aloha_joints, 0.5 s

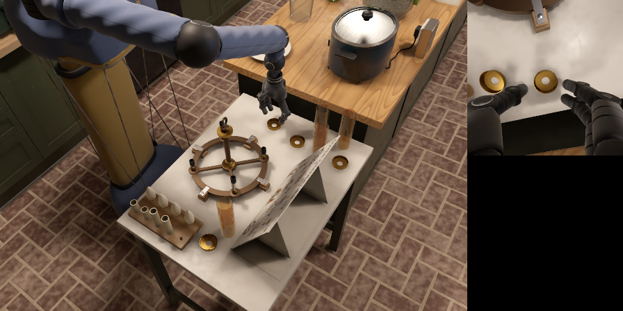R joints 90 6 -119 93 -62 -2 22, 696 109 66, 1 0 -100, -90 44 -1, 64, tips 0 -44 177, 15 42 178, -15 42 178. Torso joints 843. Base. Camera 1180 -1000 1255, -34 54 -77, 88 46 -7
[1.571, 0.104, -2.069, 1.617, -1.074, -0.039, 0.388, 0.42, 0.000, -0.044, 0.177, 0.015, 0.042, 0.178, -0.015, 0.042, 0.178, 0.843, 0.000, 0.000, 0.000]

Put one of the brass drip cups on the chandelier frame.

[1.515, 0.100, -2.090, 1.567, -1.041, -0.063, 0.348, 0.42, 0.000, -0.045, 0.176, 0.015, 0.043, 0.178, -0.015, 0.043, 0.178, 0.843, 0.000, 0.000, 0.000]
